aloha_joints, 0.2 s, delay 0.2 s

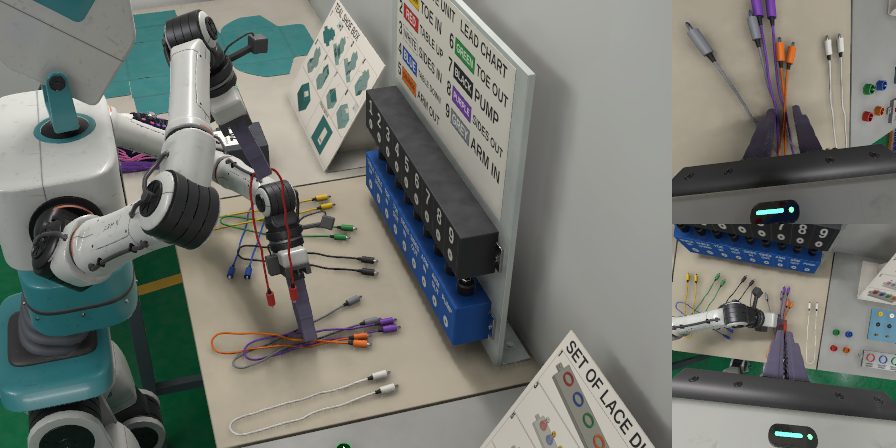R joints 138 43 -85 111 -61 105 -107, 366 -170 1256, 34 -1 -94, -2 -100 0, 3. L joints 57 4 -70 87 60 -73 74, 429 -166 876, 6 -50 -86, -1 -87 50, 30. Torso joints 381. Base. Camera 144 -1413 2047, 22 78 -58, 96 -28 -2
[1.000, 0.062, -1.226, 1.524, 1.052, -1.277, 1.288, 0.23, 2.412, 0.750, -1.487, 1.932, -1.073, 1.826, -1.865, 0.02, 0.381, 0.000, 0.000, 0.000]

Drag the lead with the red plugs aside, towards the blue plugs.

[1.013, 0.083, -1.210, 1.565, 1.067, -1.306, 1.303, 0.23, 2.412, 0.749, -1.487, 1.932, -1.072, 1.826, -1.864, 0.00, 0.381, 0.000, 0.000, 0.000]
